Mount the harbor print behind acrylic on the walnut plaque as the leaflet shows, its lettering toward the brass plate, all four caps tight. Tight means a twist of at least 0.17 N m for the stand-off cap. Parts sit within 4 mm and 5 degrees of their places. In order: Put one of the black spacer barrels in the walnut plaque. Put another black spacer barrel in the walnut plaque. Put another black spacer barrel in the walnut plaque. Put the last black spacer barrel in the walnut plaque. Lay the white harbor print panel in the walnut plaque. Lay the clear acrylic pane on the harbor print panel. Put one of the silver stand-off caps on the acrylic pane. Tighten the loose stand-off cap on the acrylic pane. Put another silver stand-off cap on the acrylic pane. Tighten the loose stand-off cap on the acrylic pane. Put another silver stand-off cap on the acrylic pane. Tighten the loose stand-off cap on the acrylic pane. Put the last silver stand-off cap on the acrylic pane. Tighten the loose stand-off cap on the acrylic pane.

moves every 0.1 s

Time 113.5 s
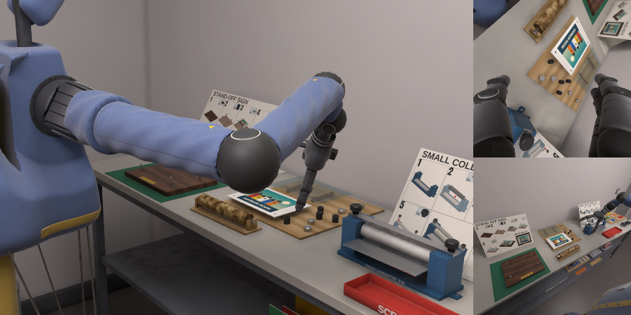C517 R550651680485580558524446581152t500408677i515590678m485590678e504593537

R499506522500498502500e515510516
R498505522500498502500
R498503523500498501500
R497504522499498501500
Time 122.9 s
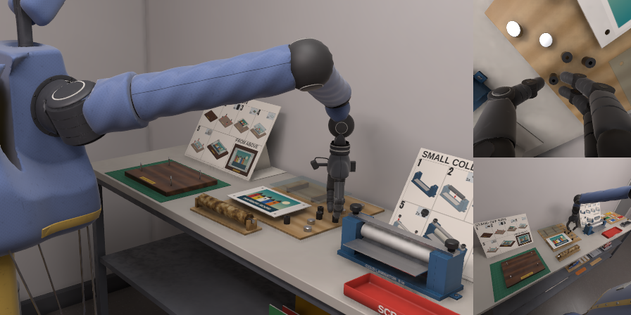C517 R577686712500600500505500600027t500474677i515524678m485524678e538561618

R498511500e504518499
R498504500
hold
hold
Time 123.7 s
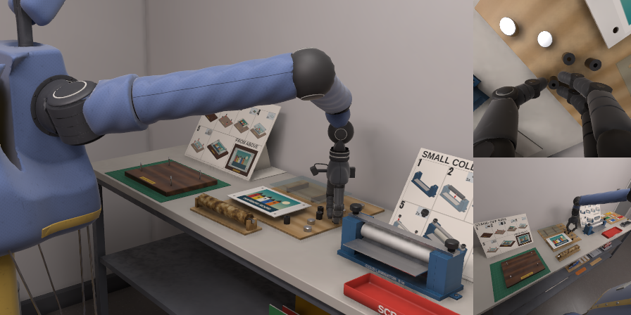C517 R578690712500600500505500600017t500480677i515519678m485519678e539565617

Rt500506500i500495500m500495500
Rt500506500i500495500m500495500
Rt500503500i500495500m500495500
Rt500502499i500499500m500499500
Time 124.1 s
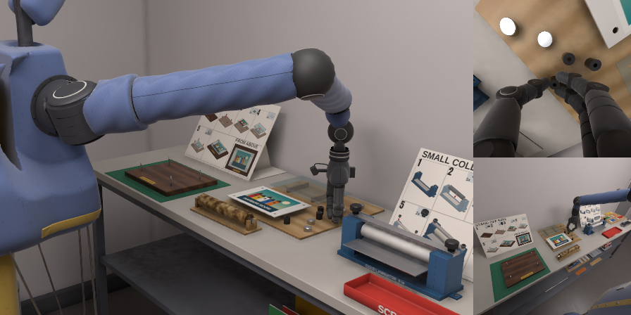C517 R577689712500600500505500600009t500484678i515516679m485515679e539565617

Rt500505498i500497499m500498499
Rt500506497i500496498m500497498
Rt500507498i500495498
Rt500506498i500495498m500496499
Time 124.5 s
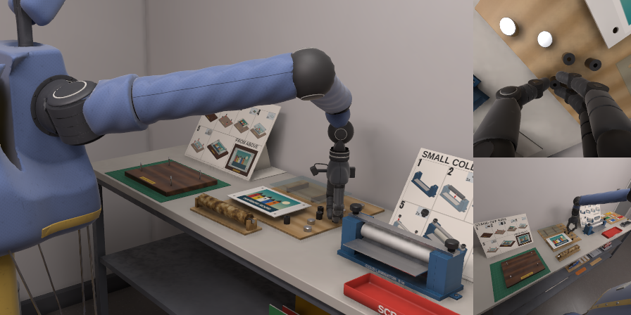C517 R577690712500600500505500600007t500486677i515516678m485515678e539565617

hold
hold
R498487500
R495475503
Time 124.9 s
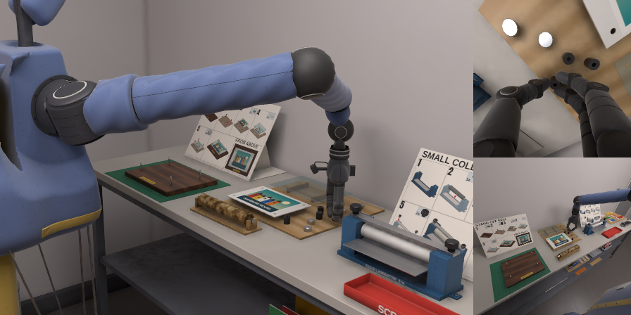C517 R577686712500600500505500600007t500486677i515516678m485515678e539564617

R484466514
R471466526e498484515
R459474538e499486526
R452487544e501493534
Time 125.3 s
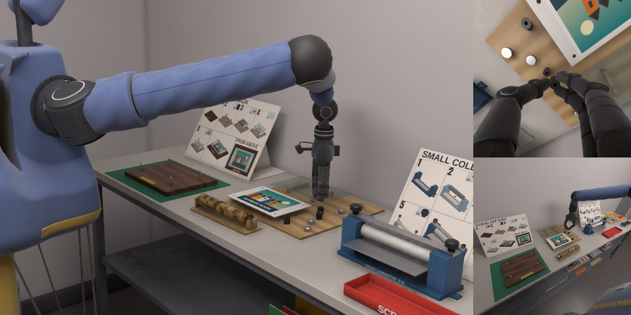C517 R564675724501600500505500600007t500486677i515516678m485515678e538558621

R450495545e501496537
R449495547e500496540
R450496545e499497541
R450496545e498499543
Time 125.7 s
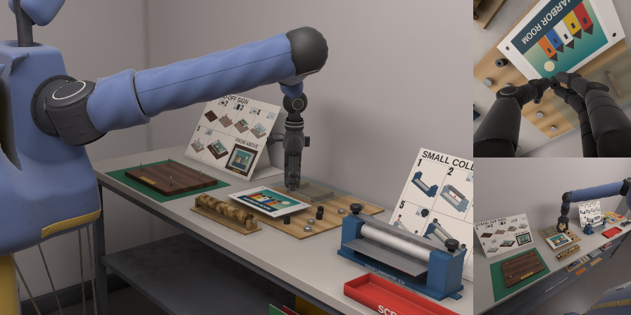C517 R543674744501600499505501600007t500486677i515516678m485515678e537555638

R449496546e497500545
R449495546e495500546
R449495546e493499547
R449496546e491501548
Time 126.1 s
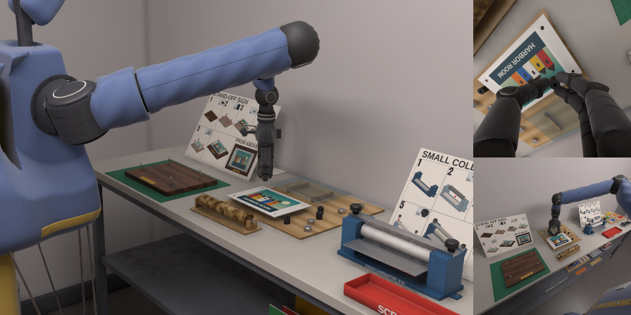C517 R522673763500600499505501600007t500486677i515516678m485515678e535553658

R449496546e488501551
R449496546e486501550
R449496546e479489553
R449496546e474484554
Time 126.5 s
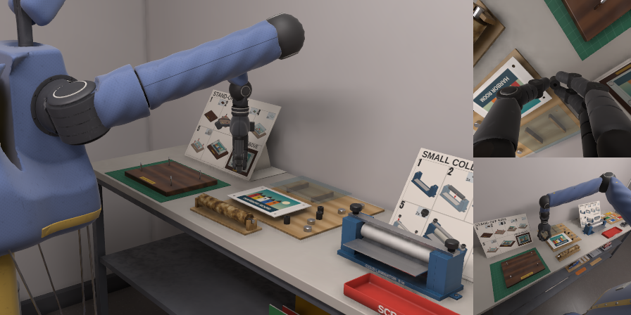C517 R501672783500600499505501600007t500486677i515516678m485515678e528551681

R450494546e474491552
R449496546e475501550
R451496545e474505549
R450496546e471505550
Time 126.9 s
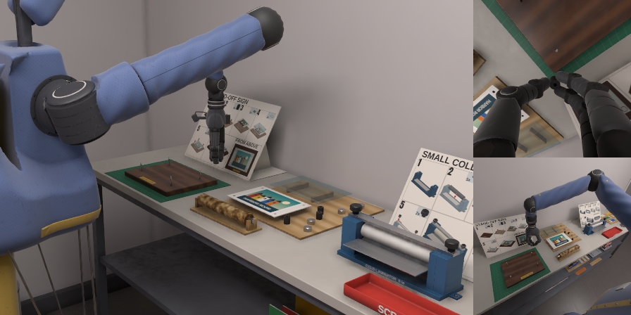C517 R480670803500600499505501600007t500486677i515516678m485515678e516548704

R450496546e468504549
R449496546
R448496546
R449496546e460507546
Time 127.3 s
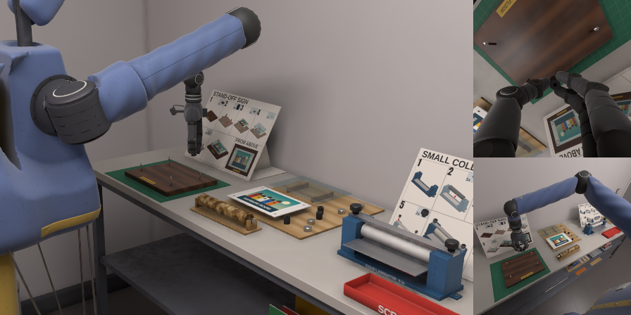C517 R458669822500600499505501600007t500486677i515516678m485515678e501550724

R450496545e456505545
R451496545501500499500e455506542
R457500539e459510537
R465505531e466512530
